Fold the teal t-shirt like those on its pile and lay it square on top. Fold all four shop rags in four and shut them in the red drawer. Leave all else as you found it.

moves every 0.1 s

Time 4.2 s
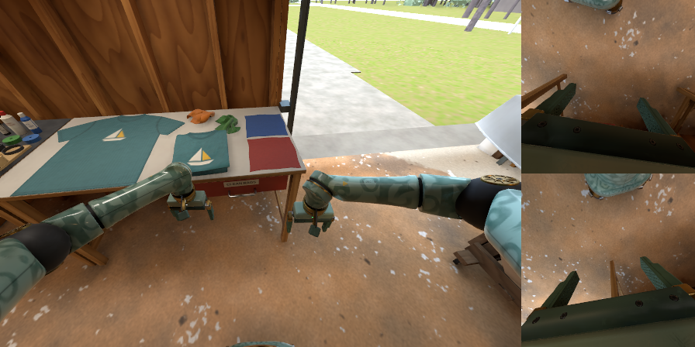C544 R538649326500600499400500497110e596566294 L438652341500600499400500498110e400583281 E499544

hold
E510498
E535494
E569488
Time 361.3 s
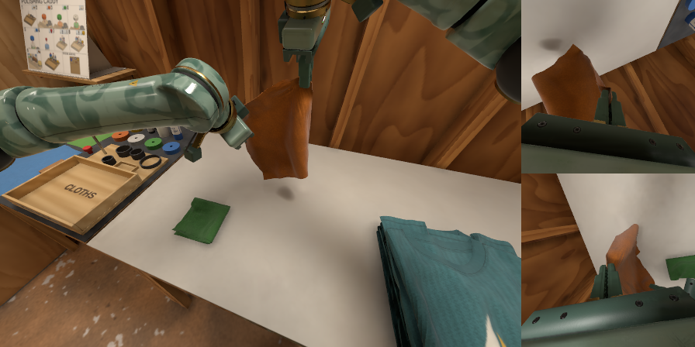C543 R523536352519592535462540416003e569511295 L486562352518565574437450559002e406533295 E500543

R499504494499492500500 L491487494492509510500
R500504494499492500500 L491487494493508510500
R500503493499492501500 L492488494493508510500
R499503493499492501500 L492487494492509511500
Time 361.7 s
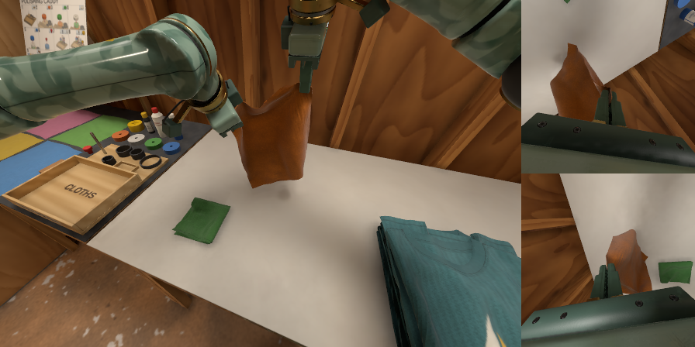C543 R523538350514592536473538412003e573513295 L482557349516576562454450573002e405527293 E500543

R500504494499492501500 L492487494492509510500
R500504494499492501500 L491487494493508510500
R499503493499491501500 L490487493493508510500
R499503493499491501500 L491487493493509510500
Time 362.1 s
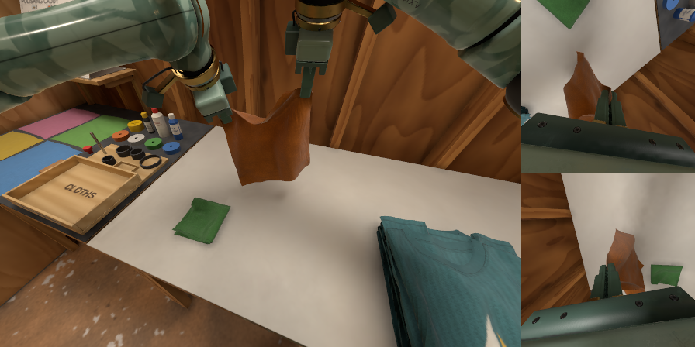C543 R523540347509593536482537409003e577516296 L479552347513584553469452582002e406521292 E500543

R499503493499492501500 L491487494492509510500
R500503493499492500500 L491487494492508510500
R500503493499492500500 L490486494492508511500
R500504493499492501500 L490486493493509511500
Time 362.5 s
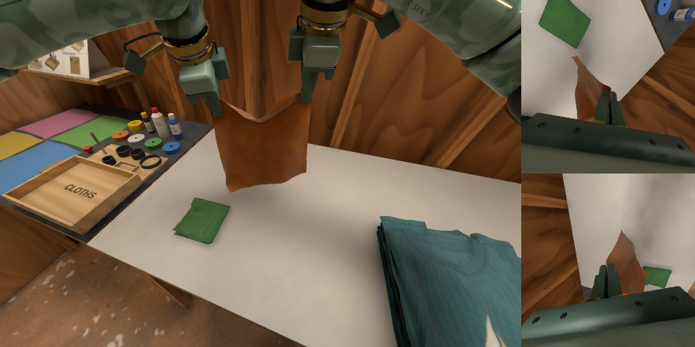C543 R522541344503594535494535407003e580519296 L474546344505591540489460591002e409516291 E500543

R500503493499493501500 L491487494493508509500
R500502496499495500500 L494492496496505506500
hold
hold
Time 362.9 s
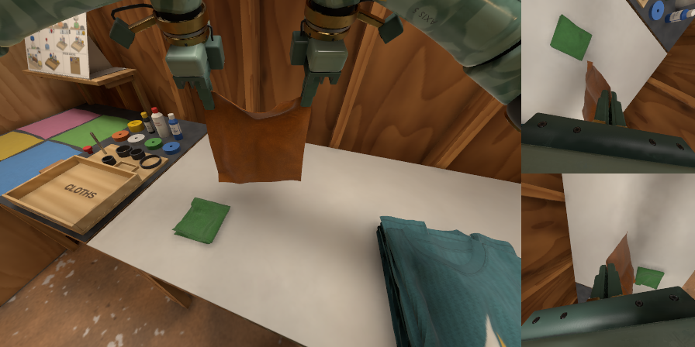C543 R522543343500594534501534406003e581521296 L472542343500594534500466594002e411512291 E500543

hold
R500499499
B498502496
B491507485
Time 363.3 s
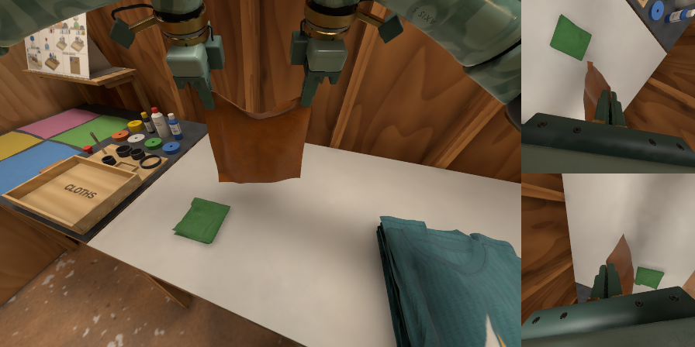C543 R522542343500594534501534406003e581521296 L472542343500594534500466594002e411512291 E500543

B482515470
B473523456
B467530444
B463534437
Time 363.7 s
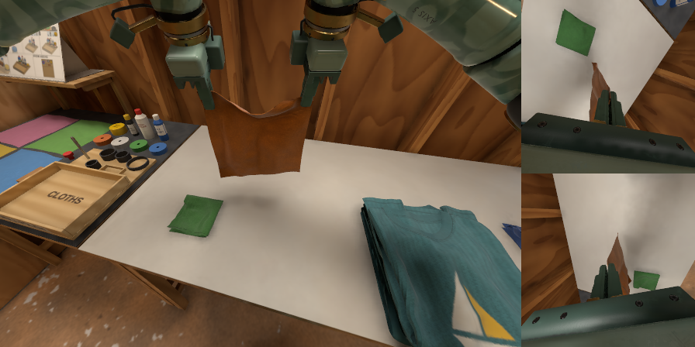C543 R522542343500594534501534406003e581521296 L472542343500594534500466594002e411512291 E500543

B462535435
B464533438
B468529445
B474523456
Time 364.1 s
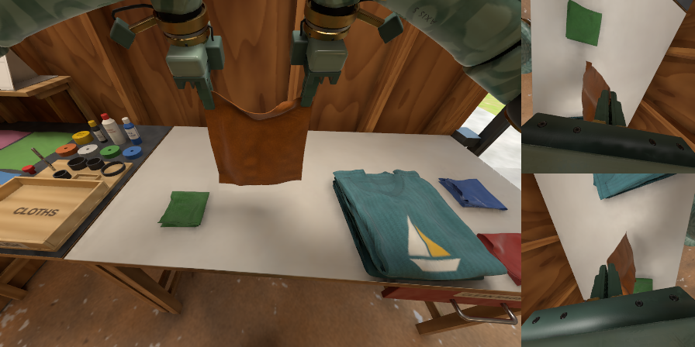C543 R522542343500594534501534406003e582521296 L472542343500594535499465594002e411512291 E500543

B482515471
B492507486
hold
hold
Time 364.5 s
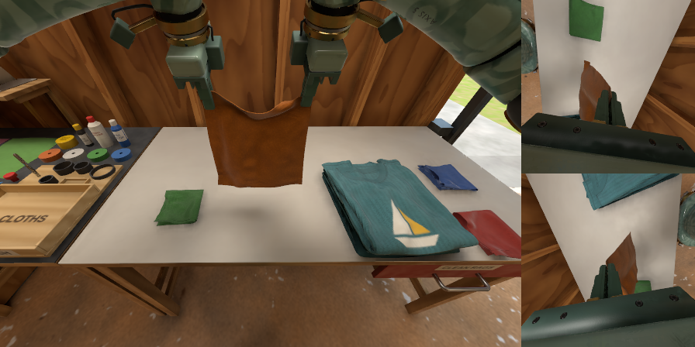C543 R522542343500594534501534406003e582521297 L472542343500594535499465594002e411512291 E500543

hold
hold
hold
hold
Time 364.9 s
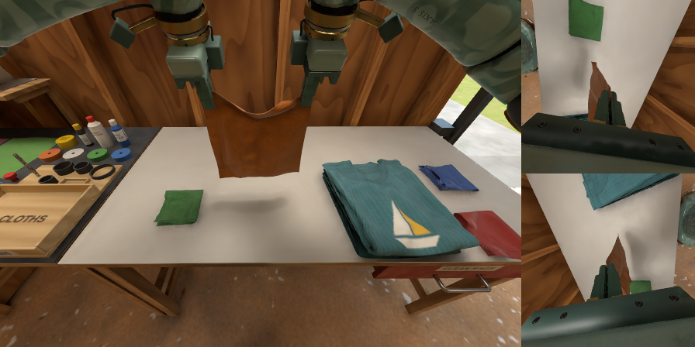C543 R522542343500594534501534406003e581521296 L472542343500594535499465594002e411512291 E500543

hold
hold
hold
hold
